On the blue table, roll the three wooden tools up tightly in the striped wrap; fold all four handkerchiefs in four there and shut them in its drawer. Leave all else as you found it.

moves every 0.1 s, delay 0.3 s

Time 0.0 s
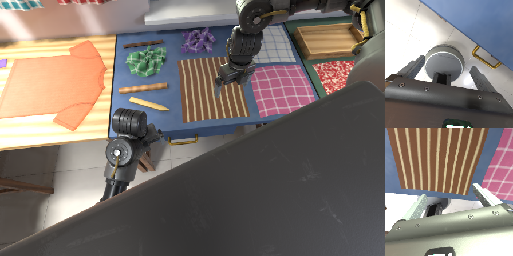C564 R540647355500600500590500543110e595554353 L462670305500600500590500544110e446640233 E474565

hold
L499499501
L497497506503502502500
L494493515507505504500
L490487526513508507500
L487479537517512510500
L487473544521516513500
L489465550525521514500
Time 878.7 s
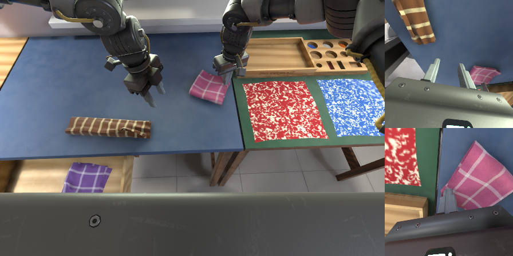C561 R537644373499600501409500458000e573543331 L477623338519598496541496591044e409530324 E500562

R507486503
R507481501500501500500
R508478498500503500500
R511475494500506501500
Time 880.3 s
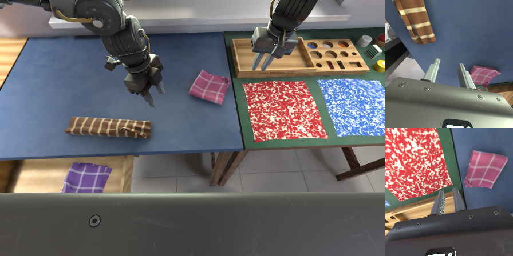C561 R558615363491599505400491502020e606526320 L477623338519598496541496591044e409530324 E500562

R509496491500504500504 L515502506
R517491482500507501509 L530504513
R525487475500510502500 L544506518500499500500
R527487471500511502505e534491477 L548507520501499500503
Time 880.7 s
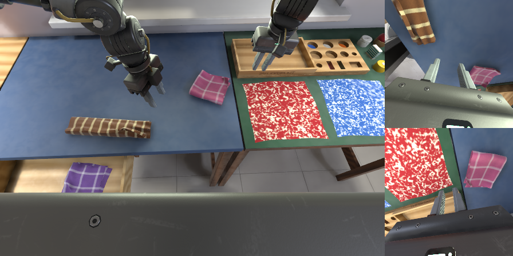C561 R558615363491599504400491502020e606526320 L477623338519598496541496591044e409529324 E500562

R523487469500512501500 L547508519501499500500
R517487468499512501500 L542509519501499500500
R511487467499512502500 L537512517
R507488466499512502505 L533515516
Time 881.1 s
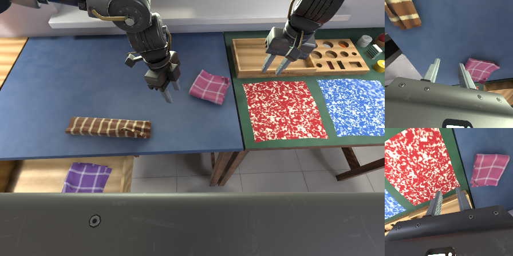C561 R566611354490599506402489514034e618524313 L491625344519598496540496591044e424532328 E500562

R504489464498512503500 L530517516
R503489463498512503500 L527518514
R502489464498512502500e516495482 L522516512
R502490465498512502505e514493482 L517513509
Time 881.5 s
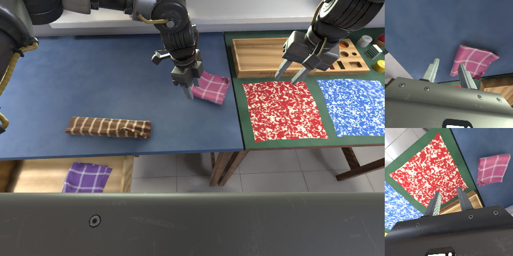C561 R571606341488599508406487530039e629522304 L507630351519598496540496592047e441537330 E500562

R502492472499510502500 L509507506
R501494478499507502500
R500497487
R500498495499501500500 L500500500
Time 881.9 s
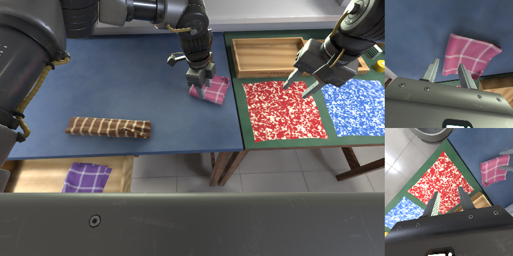C561 R572602327486599508413484546044e635520297 L516637356519598496540496592047e453543330 E500562

hold
hold
hold
L499506499500500500497
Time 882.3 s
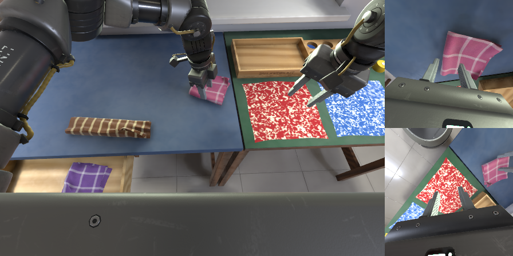C561 R573600321485599508416483552044e638519293 L517637357519598497540495592047e454544330 E500562

L499512499
L499514499
L499510499
L500508499
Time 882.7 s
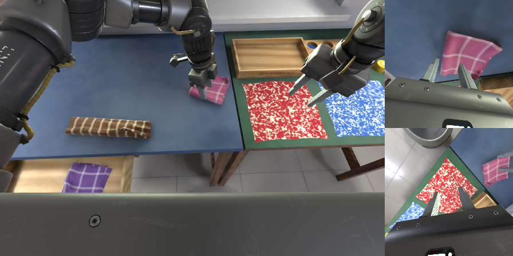C561 R573600321486599508416484552044e638519293 L517638357519598497540495592047e454544330 E500562

L500507500
L500507500
L500505500500500500496
L500503501
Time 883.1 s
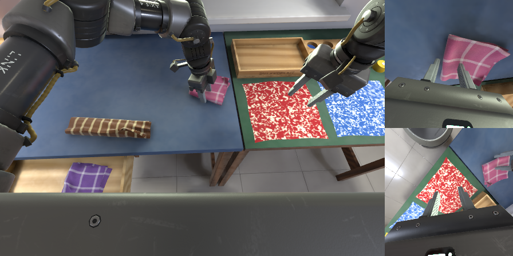C561 R573600321486599508416484552044e638519293 L517643356519598497540495592044e455547329 E500562

L501501502500500500492
hold
L501501501500500500495
L500501502
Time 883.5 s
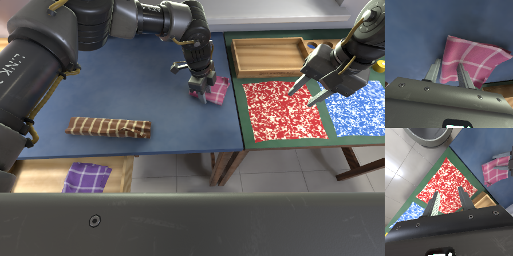C561 R573600321486599508416484552044e638519293 L517645357519598497540495592040e455549329 E500562

L500501502499500500496
L501501502
L501501502500500500496
L501501502
